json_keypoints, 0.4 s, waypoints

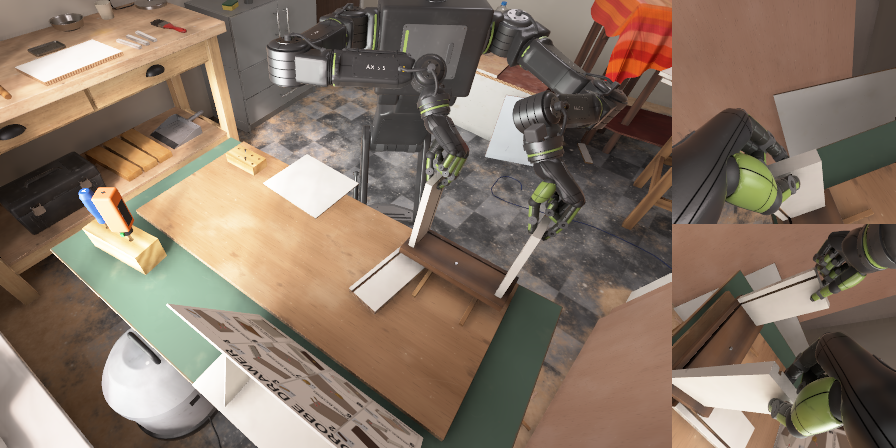R 504 -23 1063, 37 -29 -88, 60 80 -1, 0, tips 16 36 123, 16 59 125, 6 44 72, -10 40 63, -21 39 56. L 640 158 1065, 36 -24 -90, -56 -83 0, 2, tips 15 -35 124, 16 -58 126, 7 -45 63, -10 -43 56, -22 -42 51. Base. Camera 1116 -229 1594, -67 -1 -74, -3 100 1
{"right": {"points": [459.6, 11.6, 1169.5, 497.7, -31.0, 1063.5, 510.0, -14.7, 1063.4], "thumb": [15.8, 36.0, 123.4], "index": [15.8, 58.9, 124.6], "middle": [6.4, 44.1, 71.5], "ring": [-10.1, 40.2, 62.9], "little": [-21.0, 39.4, 56.4]}, "left": {"points": [597.4, 187.0, 1173.1, 634.2, 148.7, 1065.0, 646.3, 166.5, 1064.9], "thumb": [15.3, -34.9, 123.6], "index": [15.9, -57.5, 125.5], "middle": [6.7, -45.3, 62.8], "ring": [-10.2, -43.0, 56.1], "little": [-22.0, -41.9, 50.7]}, "base": [0.0, 0.0, 0.000]}

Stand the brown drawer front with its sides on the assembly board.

{"right": {"points": [460.0, 11.8, 1175.4, 498.2, -30.6, 1069.4, 510.3, -14.7, 1069.2], "thumb": [21.2, 74.2, 102.0], "index": [24.5, 21.2, 101.0], "middle": [6.4, 44.2, 67.5], "ring": [-10.1, 40.2, 58.8], "little": [-21.0, 40.0, 53.6]}, "left": {"points": [597.0, 187.3, 1178.7, 634.1, 149.5, 1070.5, 645.4, 166.1, 1070.4], "thumb": [21.8, -73.2, 102.6], "index": [25.9, -14.8, 96.7], "middle": [6.6, -44.5, 63.5], "ring": [-10.6, -42.4, 56.0], "little": [-21.5, -41.4, 51.0]}, "base": [0.0, 0.1, 0.000]}
